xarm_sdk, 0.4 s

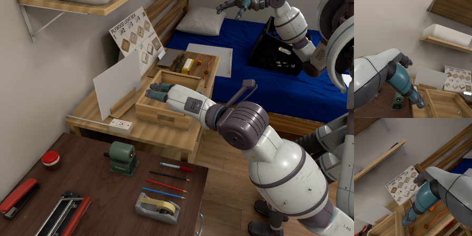R 552 -404 339, 53 73 -43, 81 -59 0, 119, tips 21 -14 152, 30 130 154, 6 130 155. L 558 392 333, 47 -67 -57, -88 -32 -35, 119, tips 21 13 152, 30 -130 154, 6 -130 154. Base. Camera 376 939 764, 23 -71 -66, -94 -34 4
right.set_servo_cartesian([551.7, -404.3, 339.3, 179.7, -64.8, 54.3])
right.set_gripper_position(850)
right.move_thumb(21.3, -13.6, 151.9)
right.move_index(29.9, 129.6, 153.6)
right.move_middle(5.7, 130.2, 154.5)
left.set_servo_cartesian([557.9, 392.3, 332.5, -148.2, -47.8, -94.8])
left.set_gripper_position(850)
left.move_thumb(21.4, 13.5, 151.9)
left.move_index(29.9, -129.6, 153.6)
left.move_middle(5.8, -130.1, 154.5)
base.move(0.0, 0.0, 0.0)

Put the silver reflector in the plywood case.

right.set_servo_cartesian([552.2, -404.0, 339.1, 179.7, -64.8, 54.3])
left.set_servo_cartesian([558.5, 392.5, 332.2, -148.3, -47.8, -94.7])
base.move(17.9, -49.9, 1.1)
